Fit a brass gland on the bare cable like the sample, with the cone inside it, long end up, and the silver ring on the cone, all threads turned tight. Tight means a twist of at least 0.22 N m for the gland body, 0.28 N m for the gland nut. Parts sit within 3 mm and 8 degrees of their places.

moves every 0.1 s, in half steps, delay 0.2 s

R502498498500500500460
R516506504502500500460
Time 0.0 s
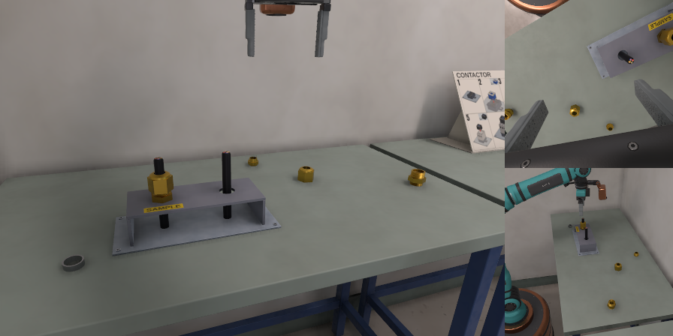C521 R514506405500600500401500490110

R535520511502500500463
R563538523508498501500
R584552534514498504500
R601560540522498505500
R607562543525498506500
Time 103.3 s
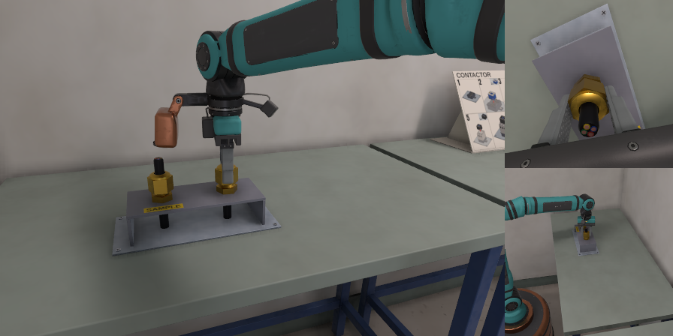C521 R487565407500600500506500400040

R500496498500632502500
R500496500500632502500
R500496500500630502500
R498496500500630502500
R498496498500630502500
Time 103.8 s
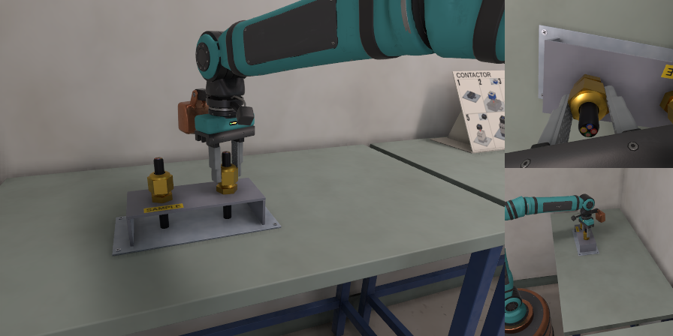C521 R487565407500600500419500442040

R498496498500630502500
R500496498500630502500
R500496500500632502500
R500498500500632502500
R500498500500632502500
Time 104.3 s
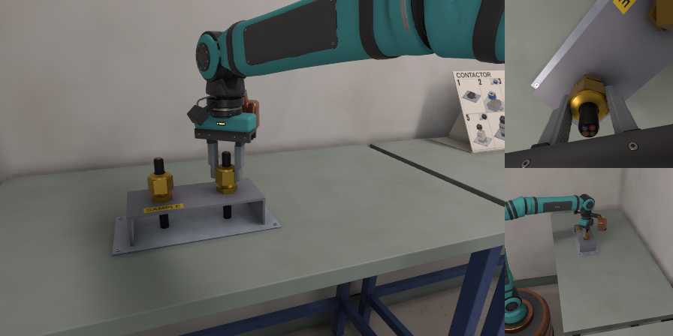C521 R487565407500600500407500537040

R500498498500630502500
R500498498500630502500
R500498498500630502500
R500496498500624502500
R500496498500586502500
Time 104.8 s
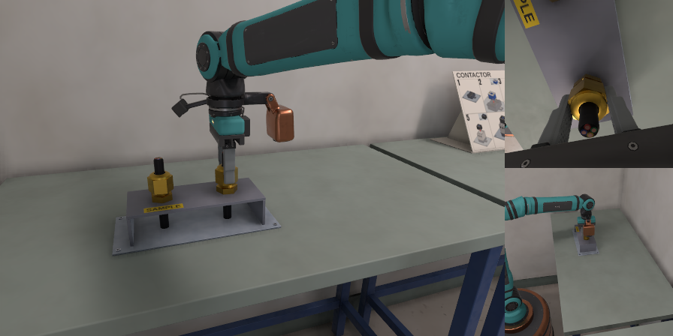C521 R487565407500600500472500596040

hold
hold
R500496498502502500500
hold
hold
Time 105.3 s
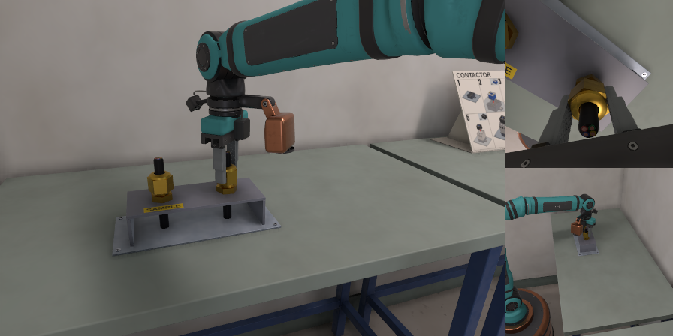C521 R487565407500600500539500592040

hold
R500496500500498502518
hold
hold
R502498498502500500500
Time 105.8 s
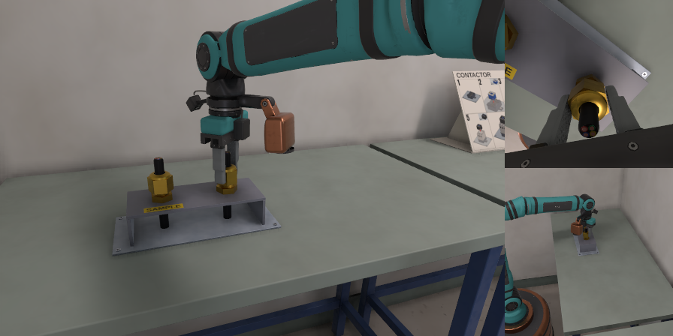C521 R487565407499600500539501592054

R503498496502492500500
R503498496502456500500
R502498498500412500500
R502498500500382500500
R502498500502372500500
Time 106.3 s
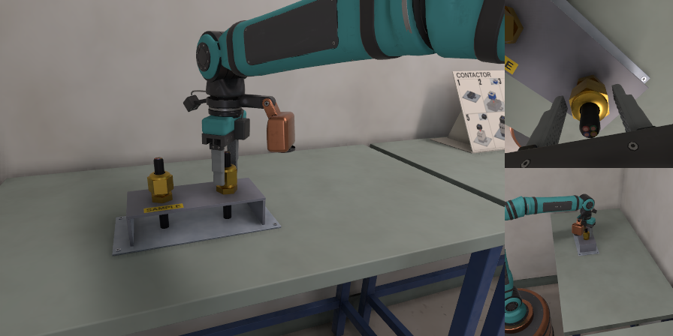C521 R487565407499600500525500597058

R502496498502370500500
R503496496502370500500
R500496498502370500500
R502498498502370500500
R502498498502370500500
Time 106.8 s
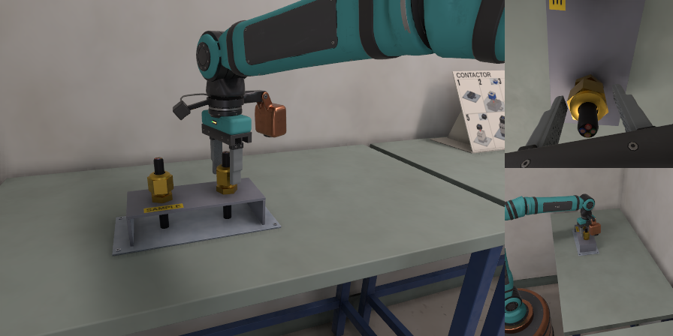C521 R487565407499600500441500581058

R502498498502370500500
R502498498502372500500
R502496498502372500500
R502496498500370500500
R502496498500370500500
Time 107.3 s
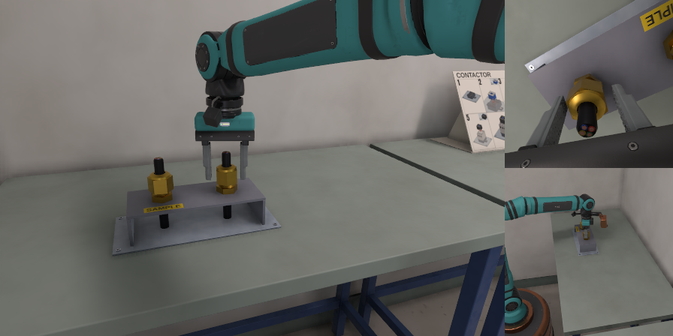C521 R487565407500600500401500483058

R502498498500370500500
R502498498500370500500
R502498498500370500500
R502498498500370500500
R502498498500372502500
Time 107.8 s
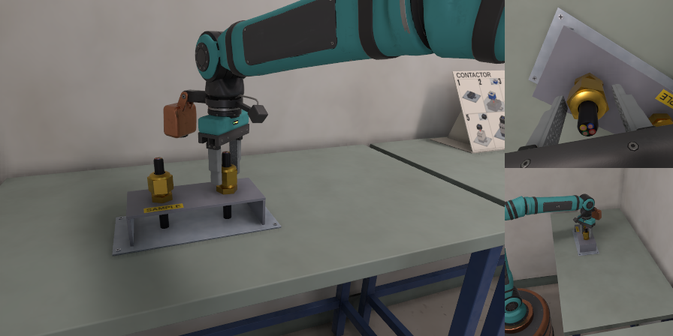C521 R487565407500600500462500408058

R502496498500372502500
R502496498500370500500
R502498498502370500500
R502498498500370500500
R502498498500370500500
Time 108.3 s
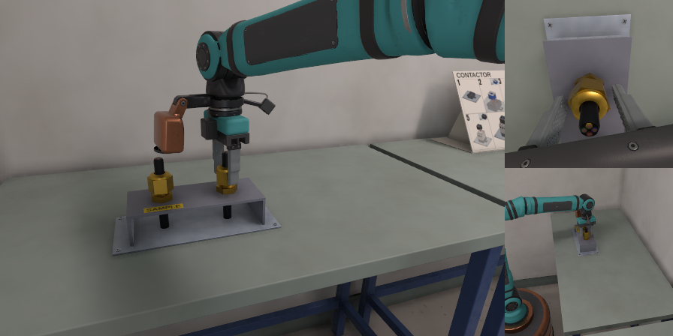C521 R487565407499600500558501418058

R502496500500370498500
R502498498502378498500
R502498498500416500500
R502498498500458500500
hold
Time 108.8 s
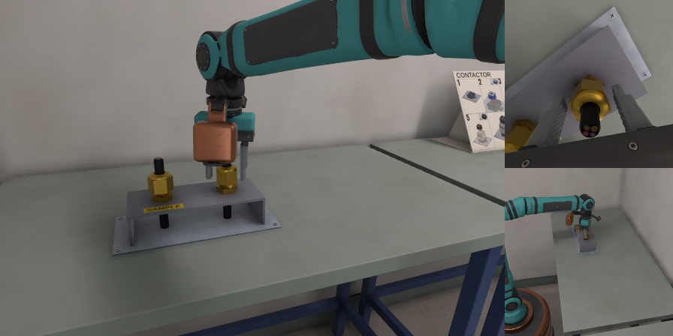C521 R487565407499600501600501502058

R500496498500500500460
R501496496500502500460
R502496498500502500460
R500498498500500500460
R500498498500508500500
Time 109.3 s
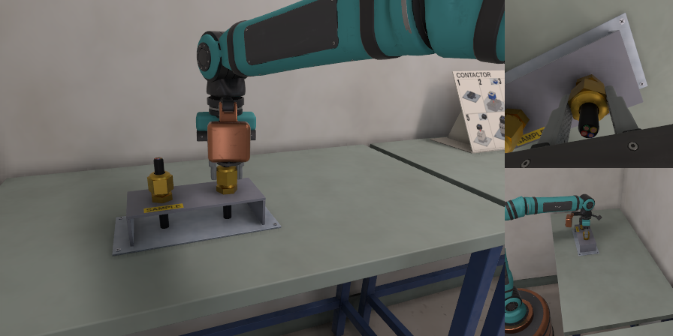C521 R487565407499600500599501512040

R500498498500546500500
R500498498500588500500
R500498498500620500500
R500498498500630500500
R498498498500634502500
